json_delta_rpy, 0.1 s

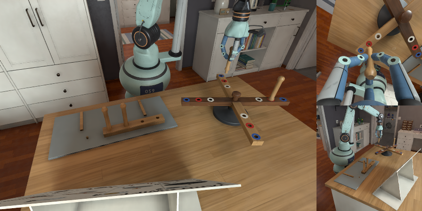R 310 284 202, 2 0 -100, 2 -100 0, 9, tips 0 -11 145, 12 7 145, -11 6 145. Base. Camera 896 -249 515, -74 25 -63, 32 95 0

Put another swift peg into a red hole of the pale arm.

{"arm": {"position": {"x": -1.6, "y": -0.3, "z": -8.6}, "rotation": {"roll": 0.6, "pitch": -1.3, "yaw": 0.0}, "grip": 0.11}}
